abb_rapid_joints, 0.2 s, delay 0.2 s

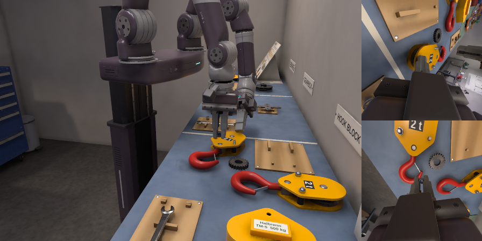R joints 6 6 68 84 -1 21 -108, 371 -225 1005, 1 -1 -100, 97 23 1, 12. L joints -11 26 84 62 106 48 -97, 372 -37 953, 15 -76 -63, -19 -65 74, 0. Torso joints 876. Base. Camera 636 -892 1301, -48 81 -34, 86 50 -2
T_ROB_R: MoveAbsJ [6.2,6.3,67.8,84.4,-1.5,21.0,-107.8], vmax, fine, tool0;
T_ROB_R: g_MoveTo 12.0;
T_ROB_L: MoveAbsJ [-11.4,25.9,83.7,61.6,105.7,47.9,-97.3], vmax, fine, tool0;
T_ROB_L: g_MoveTo 0.0;
Set_torso [876.3];
Set_base [0.0,0.0,0.0];

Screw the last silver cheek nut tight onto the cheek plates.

T_ROB_R: MoveAbsJ [1.3,6.8,67.3,84.4,-0.6,20.6,-121.0], vmax, fine, tool0;
T_ROB_R: g_MoveTo 0.0;
T_ROB_L: MoveAbsJ [-11.7,26.3,83.7,61.3,106.0,47.4,-97.4], vmax, fine, tool0;
T_ROB_L: g_MoveTo 0.1;
Set_base [0.1,0.0,0.0];
